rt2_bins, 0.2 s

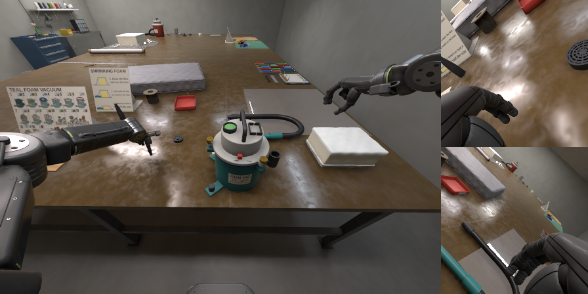R 550 -345 353, 25 5 -97, 95 20 26, 32, tips 12 17 105, 20 62 105, 5 61 105, -8 34 55, -18 33 50. L 668 349 68, -1 -1 -100, -91 -41 2, 74, tips 12 4 105, 20 -83 106, 6 -83 105, -8 -34 56, -18 -32 50. Base. Head 0 43. Camera 137 0 569, 73 0 -68, 0 -100 0

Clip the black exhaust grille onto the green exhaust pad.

0 128 128 128 128 128 128 153 128 128 128 128 128 128 128 128 128 128 128 128 128 128 128 128 129 127 128 128 128 20 128 128 128 128 128 128 128 128 128 128 128 128 128 128 128 128 128 128 128 128
